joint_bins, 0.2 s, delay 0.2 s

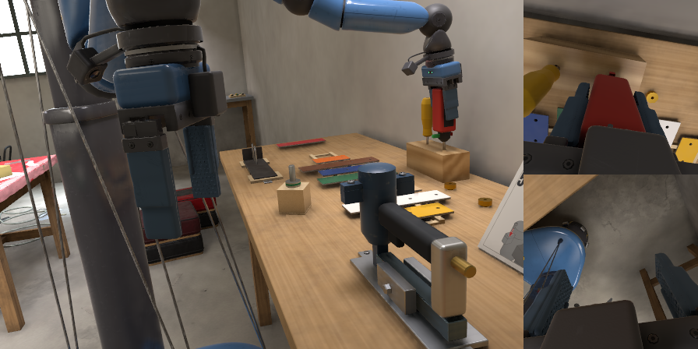R joints 50 5 107 0 -112 -50, 325 -505 213, 0 0 -100, 0 -100 0, 94. L joints 5 46 33 -2 -72 16, 693 272 163, 11 4 -99, 35 -94 0, 46. Torso joints 845. Base. Camera 483 -848 328, -23 94 -25, 97 21 -11

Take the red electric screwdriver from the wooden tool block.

128 128 128 128 128 128 255 128 128 129 128 128 128 99 128 128 128 128
